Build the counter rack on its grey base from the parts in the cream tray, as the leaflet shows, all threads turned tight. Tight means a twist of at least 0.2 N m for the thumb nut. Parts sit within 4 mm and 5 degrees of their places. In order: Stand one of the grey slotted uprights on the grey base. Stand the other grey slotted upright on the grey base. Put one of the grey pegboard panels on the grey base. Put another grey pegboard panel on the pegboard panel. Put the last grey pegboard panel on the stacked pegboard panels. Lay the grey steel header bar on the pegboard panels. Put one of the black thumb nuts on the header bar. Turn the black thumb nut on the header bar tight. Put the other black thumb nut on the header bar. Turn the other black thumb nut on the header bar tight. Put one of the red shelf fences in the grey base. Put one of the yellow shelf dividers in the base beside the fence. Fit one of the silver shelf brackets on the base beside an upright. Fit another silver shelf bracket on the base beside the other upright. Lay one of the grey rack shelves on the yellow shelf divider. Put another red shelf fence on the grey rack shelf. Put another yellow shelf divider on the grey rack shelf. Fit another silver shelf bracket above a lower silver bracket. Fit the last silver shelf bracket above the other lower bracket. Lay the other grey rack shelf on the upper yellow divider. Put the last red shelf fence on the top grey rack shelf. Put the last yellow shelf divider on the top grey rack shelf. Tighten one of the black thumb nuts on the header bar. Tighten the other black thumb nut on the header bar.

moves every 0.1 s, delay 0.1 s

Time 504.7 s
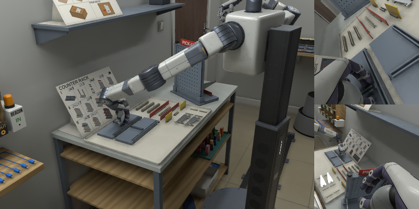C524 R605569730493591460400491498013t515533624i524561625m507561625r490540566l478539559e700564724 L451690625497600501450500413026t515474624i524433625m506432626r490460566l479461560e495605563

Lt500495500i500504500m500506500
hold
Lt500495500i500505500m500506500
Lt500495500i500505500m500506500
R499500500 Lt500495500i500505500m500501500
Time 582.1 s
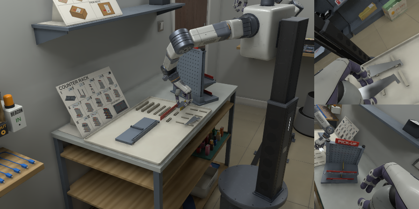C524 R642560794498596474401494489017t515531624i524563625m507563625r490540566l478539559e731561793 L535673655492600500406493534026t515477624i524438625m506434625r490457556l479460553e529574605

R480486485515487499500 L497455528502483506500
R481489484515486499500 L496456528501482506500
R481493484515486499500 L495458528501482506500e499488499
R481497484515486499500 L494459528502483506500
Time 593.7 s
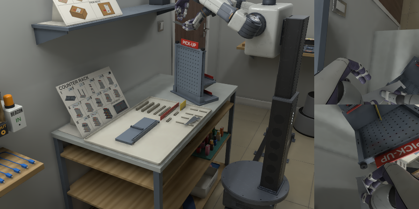C524 R544581764410514541492588453000t513543623i525556626m505554625r490543556l480538554e640556814 L540570771487587453541462417043t515482625i523425625m506425625r490460566l478461559e558526691

B501459558
B499468546
B499480531
B499491514
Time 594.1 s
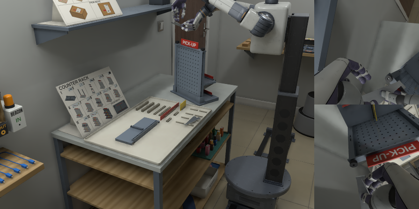C524 R541581757404514525500588452000t513543623i525556626m505554625r490543556l480538554e627556823 L536569763495587451555462426043t515482625i523425625m506425625r490460566l478461559e568526688

hold
hold
hold
hold
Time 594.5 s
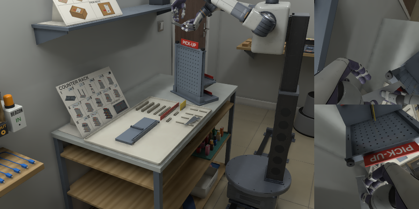C524 R541581755404514523501588452000t513543623i525556626m505554625r490543556l480538554e625556824 L536569761496587451557462427043t515482625i523425625m506425625r490460566l478461559e569526687

hold
hold
hold
hold
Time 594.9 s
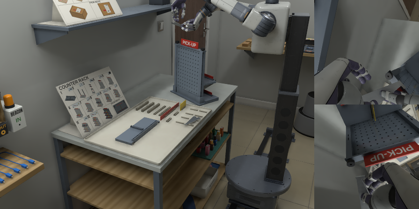C524 R541581756404514523501588452000t513543623i525556626m505554625r490543556l480538554e625556824 L536569761496587451557462427043t515482625i523425625m506425625r490460566l478461559e569526687

R502501504499499498500
R505503511498499496500
R511507521495498493500
R515512529493497490500
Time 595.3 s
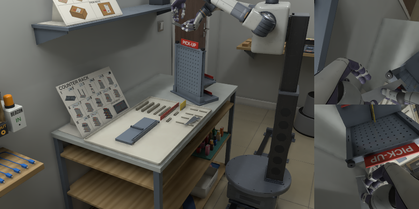C524 R542582757404516522504587451000t513543623i525556626m505554625r490543556l480538554e627556825 L536569761496587451557462427043t515482625i523425625m506425625r490460566l478461559e569526687

R519517536491496486500
R519521538490495484500
R518525536490494483500
R516528532490494483500
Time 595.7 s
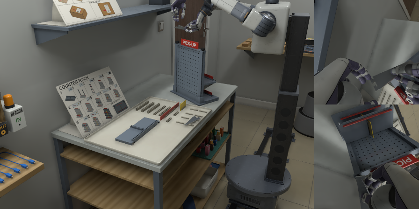C524 R550590771408537512523577441000t513543623i525556626m505554625r490543556l480538554e642561837 L536569761496587451557462427043t515482625i523425625m506425625r490460566l478461559e569526687

R514530527490494483500
R512532524489495483500
R510534520489495483500
R508536516490495484500e503514501
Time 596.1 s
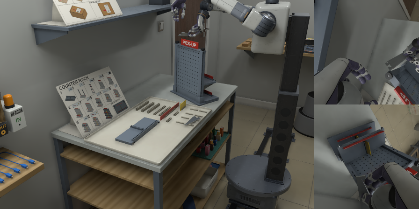C524 R555601780417556501542563435000t513543623i525556626m505554625r490543556l480538554e648566840 L536569761496587451557462427043t515482625i523425625m506425625r490460566l478461559e569526687

R506536512490494484500
R503535509490494483500
R500534505490494483500
R498533502490494483500
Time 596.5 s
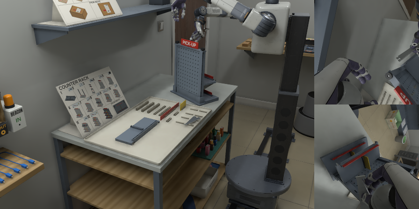C524 R558615785432572485559542431000t513543623i525556626m505554625r490543556l480538554e648573839 L536569761496587451557462427043t515482625i523425625m506425625r490460566l478461559e569526687

R496532500490494483500
R494529497490494484500
R491525494490494484500e468513477
R489521492490494484500
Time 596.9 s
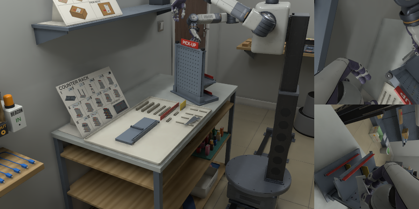C524 R558628785452582469572517432000t513543623i525556626m505554625r490543556l480538554e639580834 L536569761496587451557462427043t515482625i523425625m506425625r490460566l478461559e569526687

R486517490491495485500
R484513488493495487500
R484508488495497490500
R487505488497498494500
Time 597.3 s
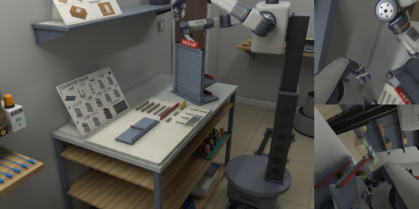C524 R553635781472585455578493438000t513543623i525556626m505554625r490543556l480538554e624584822 L536569761496587451557462427043t515482625i523425625m506425625r490460566l478461559e569526687

R491503492498499497500
R494502495
R497501498
hold
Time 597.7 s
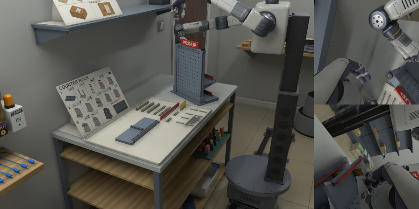C524 R550637777478585452579486440000t513543623i525556626m505554625r490543556l480538554e617586813 L536569761496587451557462427043t515482625i523425625m506425625r490460566l478461559e569526687

hold
hold
R500500500500499500500
R500500500500498500500
R499500499499498500500
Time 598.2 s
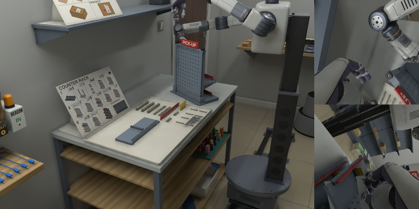C524 R549637777478585452579486440000t513543623i525556626m505554625r490543556l480538554e616586812 L536569761496587451557462427043t515482625i523425625m506425625r490460566l478461559e569526687

R498500498
R497500498
R497500499
R497500499
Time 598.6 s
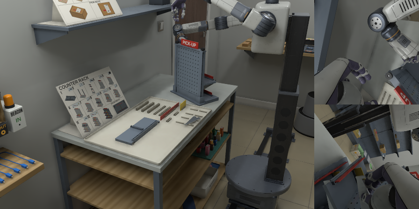C524 R549637776479584451580486441000t513543623i525556626m505554625r490543556l480538554e615586811 L536569761496587451557462427043t515482625i523425625m506425625r490460566l478461559e569526687

R497500501
R498500500500501500500
R500500499500504500500
R502500497500506500500
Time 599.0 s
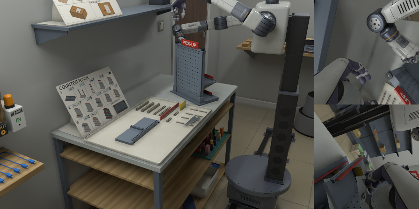C524 R548637776479584451580486441000t513543623i525556626m505554625r490543556l480538554e614586809 L536569761496587451557462427043t515482625i523425625m506425625r490460566l478461559e569526687

R502500497500507500500
R502499497500506500500
R502499496500506500500
R502500496500506500500e508499511
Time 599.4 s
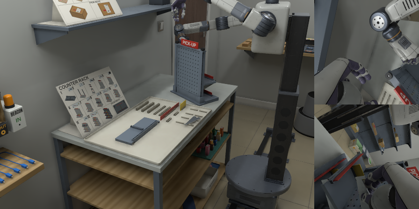C524 R548637775474584453574486434000t513543623i525555626m505554625r490543556l480538554e619587815 L536569761496587451557462427043t515482625i523425625m506425625r490460566l478461559e569526687

R501500496500505500500
R501500497500505500500
R500500496499505500500
R500500496499505500500
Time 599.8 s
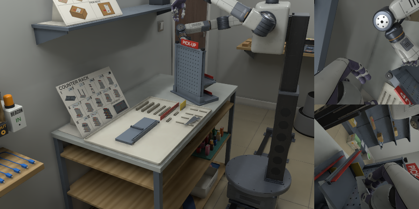C524 R549637773471585455570486430000t513543623i525555626m505554625r490543556l480538554e621587817 L536569761496587451557462427043t515482625i523425625m506425625r490460566l478461559e569526687

R499500497500503500500
R498502498
R499504498
R500505499
